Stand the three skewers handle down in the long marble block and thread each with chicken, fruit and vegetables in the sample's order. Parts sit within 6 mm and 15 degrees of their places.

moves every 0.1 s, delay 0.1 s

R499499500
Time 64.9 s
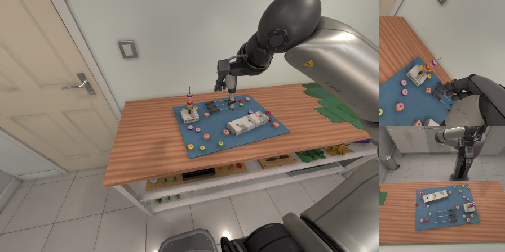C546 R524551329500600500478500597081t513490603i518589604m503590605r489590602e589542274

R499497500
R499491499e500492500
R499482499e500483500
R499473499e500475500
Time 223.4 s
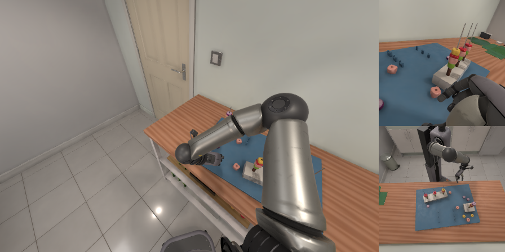C546 R530630325523583552593498462025t513513604i513565605m505537562r492533556e552548305

R532515494503523499500
R532515494503523499500
R532515494503523499500
R532516495502523499500
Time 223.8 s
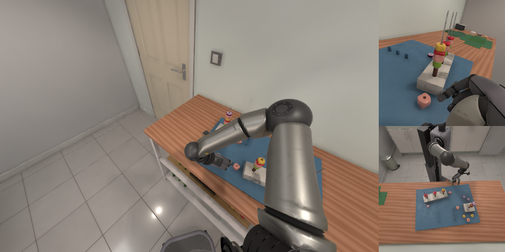C546 R543636323539580545577498436025t513513604i513565605m505537562r492533556e558552305

R531517495502523499500
R528519497502522499500
R524520499502519499500
R518520501502514499500
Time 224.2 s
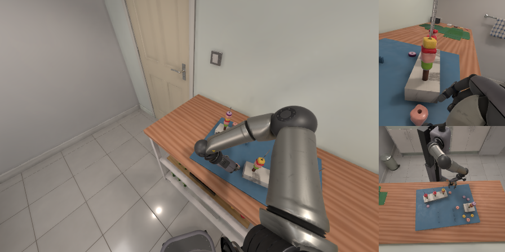C546 R553642322550579536559499419025t513513604i513565605m505537562r492533556e563557305

R513518502501508500500
R507511501501504500500
R503505500
hold
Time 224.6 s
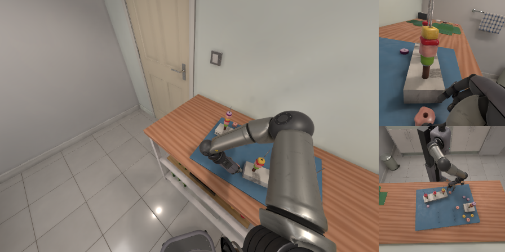C546 R556646323552579534554500416025t513513604i513565605m505537562r492533556e564560305

hold
hold
R501504502
R503510504500499500500
R504514505
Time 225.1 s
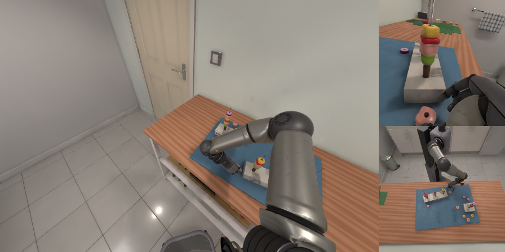C546 R557648323552579534554500416025t513513604i513565605m505537562r492533556e563561306

R505515504t500505500i500496500
R504512502i500495500
R502509501t500505500
R501504501500500500500t500504500i500495500
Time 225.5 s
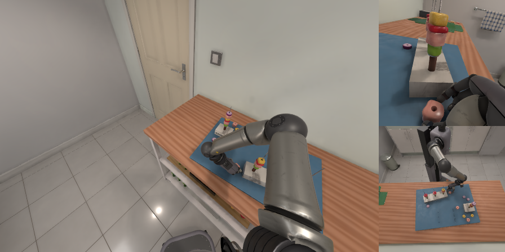C546 R558653325551579534555500416018t513518604i513561605m505536562r492533556e562564306

Rt500504500i500495500
Ri500495500
R499498499t500501500i500498500
R499489498t500507499i500492498m500500498r500501498
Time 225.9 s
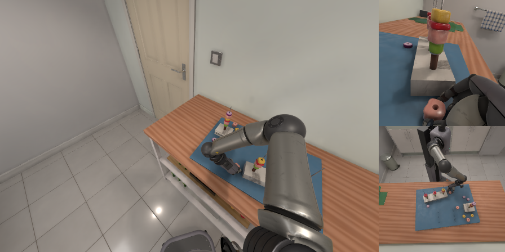C546 R559653325551579534555500416015t513520604i513558606m505536562r492533556e562564307

R499477498500502500500t501513497i502487496m500500497r500500497
R501460498500507500500t501515496i502485495
R503447498500512500500t501516496i502485496m500500497r500500498
R505439498500516500500r500500498e514465481
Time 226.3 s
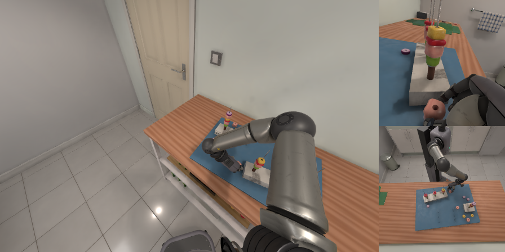C546 R559639324554579529547500412013t512521604i513556605m505537559r492534553e566558303

R507435497500518499500m500500497r500500498e506457479
R509434496500519499500r500500498e497450477
R509433495500519499500e491448475
R510433495500519500500t502515496m500500498r500500498e486449473
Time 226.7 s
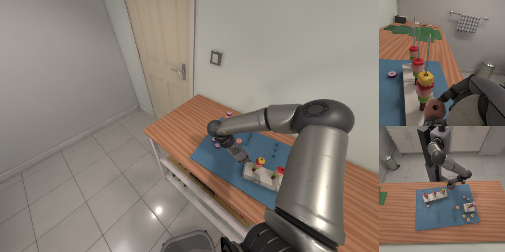C546 R562620323559579519530500405013t512521604i513556605m505537556r492534550e567542296

R513435494500519500500e484453472
R520443491500519500500e486459471
R526455488500517500500m500500498r500501498e494470473
R528471487500512499500e499480478
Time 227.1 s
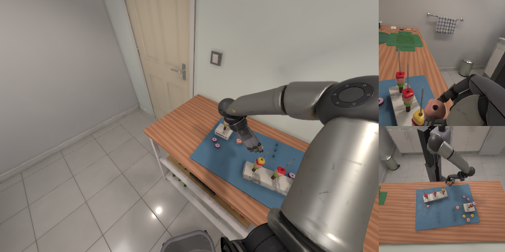C546 R570599320561579504507500400013t512521604i513556605m505537554r492534548e563527286

R525485488500507499500e499487485
R516495492m500501499r499501499e498492492
R507498496e498496497
Re499499500
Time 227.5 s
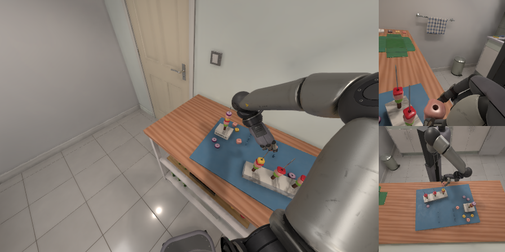C546 R575597317562579502502500400013t512521604i513556605m505538553r491535547e563524282

hold
hold
R499502500500501500500t503518494i503482494r500501500
R499505500t503519494
R499508500t503520494i503480493
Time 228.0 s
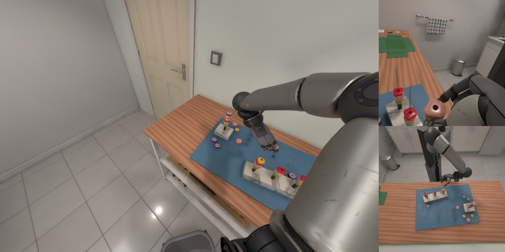C546 R575597317562579501502500400013t513522604i514556605m505538553r491536547e563524282

R499510499
R499514499i501480493
R499518499
R499526499
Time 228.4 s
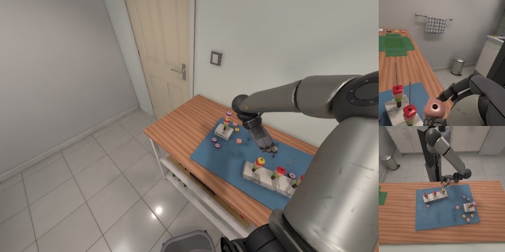C546 R575602317562579501501500400012t514522604i513556605m505538553r491536547e563526284

R499533500
R499538500
R499538500
R500532499
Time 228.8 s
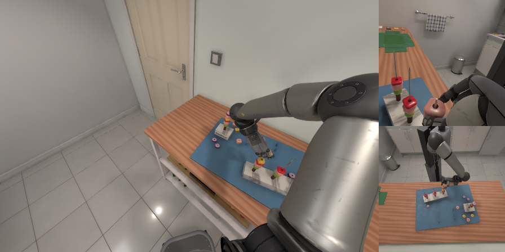C546 R575612317562579501502500400012t515522604i512556605m505538553r491536547e562531290

R500524499t499520494
R500514499
Rt499515496i503485496
Rt500505499i501495499
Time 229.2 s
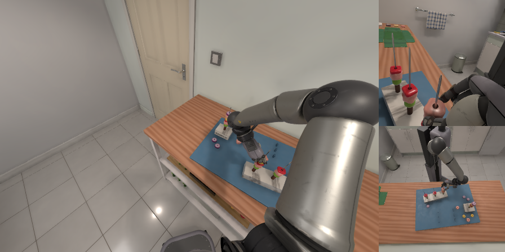C546 R575619317562578501502500400012t515522604i513556605m505538553r491536547e562534293

Rt500499500i499501500
Rt500498500i499502500
Rt499497500i499503500
Rt499496500i500504500
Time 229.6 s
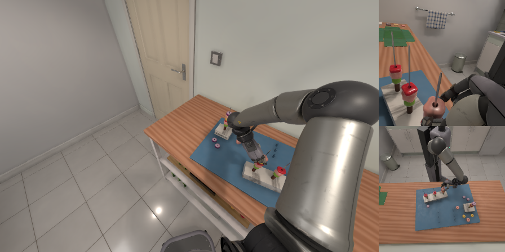C546 R575620317562579501502500400016t516520604i512559605m505538553r491536547e562534293

Rt498495500i500504500m500499504r500499504
Rt498497500m500498506r501498505
Rm500499507r501498506
Rt499500500m500500505r500499504
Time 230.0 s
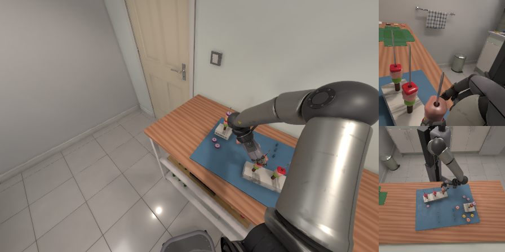C546 R575620317562579501502500400022t514515604i512563605m505536557r492535551e562534293

Rm500501504r500499503
Rr500500502
hold
Rr500500501
R492497501t499497500i500502500
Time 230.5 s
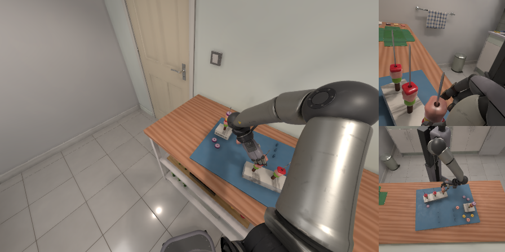C546 R575620317562579501502500400022t513515604i512563605m505537562r492534555e562534293

R482495502
R474494506499496500500
R472495510498489500500t500499500
R475497515497483501500
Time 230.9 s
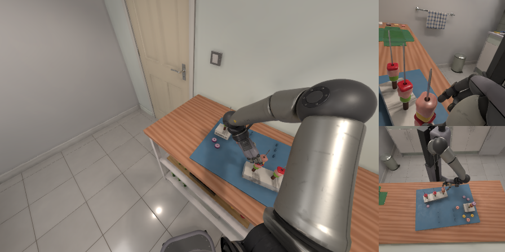C546 R568618320561579504509499400026t512513604i512565605m505537562r492534555e558534294

R479499518497479501500
R484500520497477501500
R487501522497476501500
R490501523497476501500
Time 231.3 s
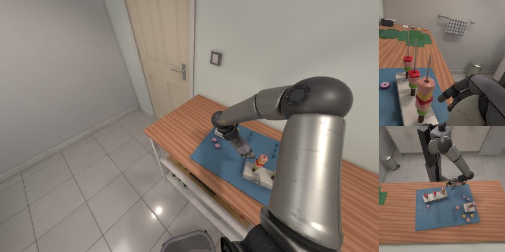C546 R563618326558580515531496405026t512513604i512565605m505537562r492534555e552534296

R492502524497476501500
R494503524497477501500
R496503525497477500500
R497503525497476500500
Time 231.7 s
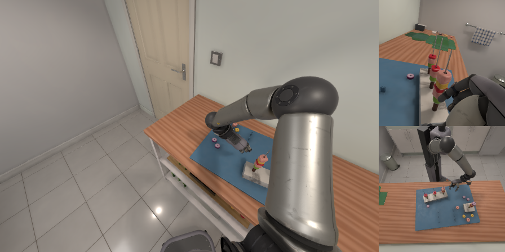C546 R561620335551581527556493417026t512513604i512565605m505537562r492534555e549535298

R498503525497476501500
R500503525497476501500
R501503525497476501500
R503503525497476501500
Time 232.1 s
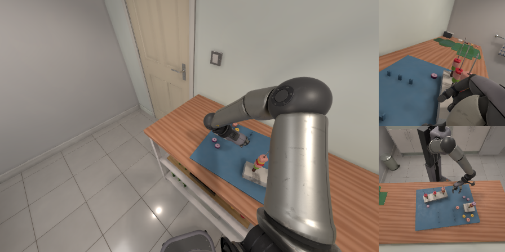C546 R560621345541583537577490437026t512513604i512565605m505537562r492534555e549535298

R504503525497476501500
R506502525497476500500
R508502524497476500500
R509502524497476500500
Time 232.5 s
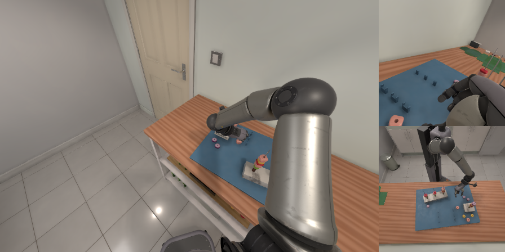C546 R562622354529585544591489461026t512513604i512565605m505537562r492534555e551535298

R510503524497476501500
R511503524497477501500
R512503523497477501500
R514502523497476501500
